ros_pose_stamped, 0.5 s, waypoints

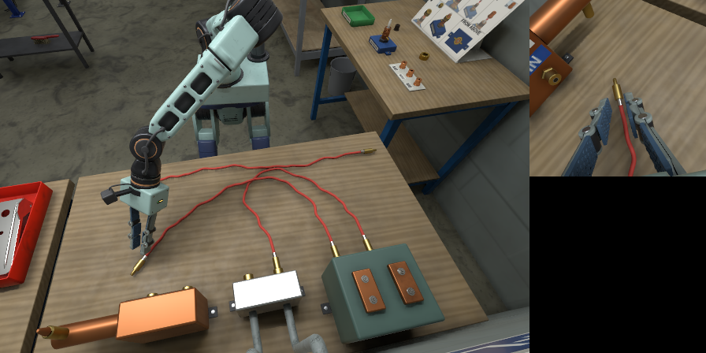R 634 -214 930, 49 -29 -82, -52 -85 -1, 24. Base. Camera 907 104 1592, -57 3 -82, 7 100 -2
pose: {position: {x: 0.6336, y: -0.2139, z: 0.9296}, orientation: {x: 0.919, y: -0.259, z: 0.287, w: 0.078}}
gripper: {position: 0.0238}
base: {forward: 0.0000, left: 0.0000, turn_left: 0.000}

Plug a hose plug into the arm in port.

pose: {position: {x: 0.6597, y: -0.2309, z: 0.8833}, orientation: {x: 0.920, y: -0.255, z: 0.286, w: 0.081}}
